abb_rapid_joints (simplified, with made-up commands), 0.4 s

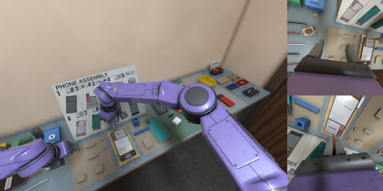R joints 101 0 66 62 86 88 160, 563 33 895, 0 0 -100, -76 64 0, 11. L joints 141 55 26 137 47 57 85, 456 224 909, 48 -3 -87, 22 -96 15, 70. Torso joints 726. Base. Camera 133 -19 1449, 73 -17 -67, -22 -97 0
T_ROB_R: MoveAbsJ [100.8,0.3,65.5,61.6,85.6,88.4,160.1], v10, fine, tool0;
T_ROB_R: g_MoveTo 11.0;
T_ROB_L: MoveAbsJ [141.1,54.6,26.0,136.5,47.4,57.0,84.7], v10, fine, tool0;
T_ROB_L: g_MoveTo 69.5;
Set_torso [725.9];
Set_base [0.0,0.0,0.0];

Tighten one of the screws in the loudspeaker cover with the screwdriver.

T_ROB_R: MoveAbsJ [104.0,3.5,65.2,70.0,87.0,87.1,144.7], v100, fine, tool0;
T_ROB_R: g_MoveTo 0.0;
T_ROB_L: MoveAbsJ [141.2,54.6,26.0,136.4,47.5,57.0,84.6], v10, fine, tool0;
